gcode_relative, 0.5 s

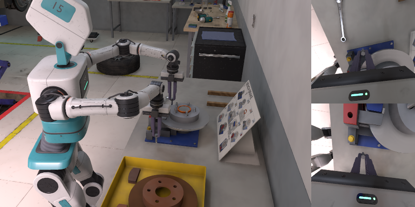R 480 -23 80, 0 0 -100, 97 -26 0, 16. L 591 293 125, 1 0 -100, 95 -31 1, 16. Base. Camera 409 -1257 909, 5 88 -47, 100 -5 0

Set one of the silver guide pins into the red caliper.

T1 G91 G1 X0.0 Y0.0 Z0.0 A0.0 B0.0 C0.0 S0.0
T2 G91 G1 X-75.5 Y-54.7 Z53.4 A-0.1 B0.5 C-21.0 S0.0
